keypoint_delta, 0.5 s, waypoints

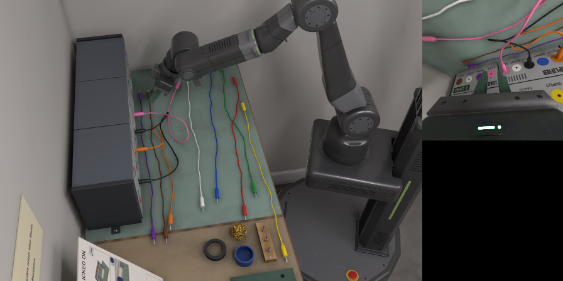R -189 1029 1052, -50 87 6, -12 0 -99, 21. Base. Camera 1130, -1 77 64, 100 1 0

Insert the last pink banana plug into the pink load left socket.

R507507519547501551505501569 B500500500
